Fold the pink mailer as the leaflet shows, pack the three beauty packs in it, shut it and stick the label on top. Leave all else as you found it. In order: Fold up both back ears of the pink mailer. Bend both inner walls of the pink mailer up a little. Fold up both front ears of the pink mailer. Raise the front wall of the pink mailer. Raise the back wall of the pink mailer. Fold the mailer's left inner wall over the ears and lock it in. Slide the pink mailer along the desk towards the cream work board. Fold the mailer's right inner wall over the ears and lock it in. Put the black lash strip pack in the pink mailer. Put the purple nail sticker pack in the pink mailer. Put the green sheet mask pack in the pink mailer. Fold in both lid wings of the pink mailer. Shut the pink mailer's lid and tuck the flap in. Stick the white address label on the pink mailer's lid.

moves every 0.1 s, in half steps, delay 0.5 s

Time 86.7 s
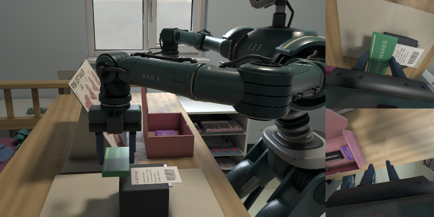C519 R508583555500600500489500599035e549539617 L476588407500600500599500510057e541534370

B474487500
B462481500
L504496502 B454476500
B449473500
B448473500
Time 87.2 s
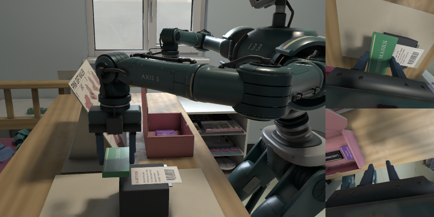C519 R508583555500600500489500599035e549539618 L476589407501600500599499510057e541535371

B451475500
B458478500
B468483500
B480490500
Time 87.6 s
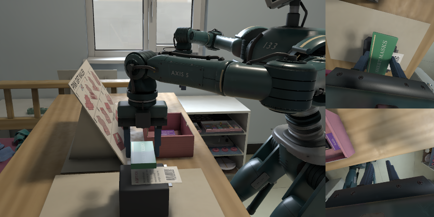C519 R525583567500600500489500599035e563539627 L493589418501600500599499510057e555535380

hold
hold
hold
hold
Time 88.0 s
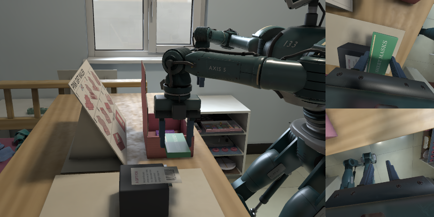C519 R543583579500600500489500599035e583539641 L511588430500600500599500510057e575535393

hold
hold
R496500498 L499500506
R486500489 L496500545
